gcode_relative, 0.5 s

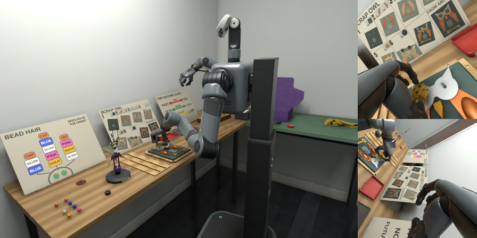R 497 -293 1156, 41 -8 -91, 37 93 9, 14, tips 18 25 107, 26 68 109, 6 43 75, -13 40 66. L 461 128 850, 4 -2 -100, -100 0 -4, 23, tips 18 -19 108, 26 -73 109, 6 -45 63, -14 -43 57. Base. Camera -272 1169 1378, 47 -84 -28, -88 -48 -4

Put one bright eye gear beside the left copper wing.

T1 G91 G1 X0.0 Y0.0 Z0.0 A0.0 B0.0 C0.0 S14.7
T2 G91 G1 X0.3 Y0.2 Z-10.6 A0.0 B0.0 C0.0 S7.9
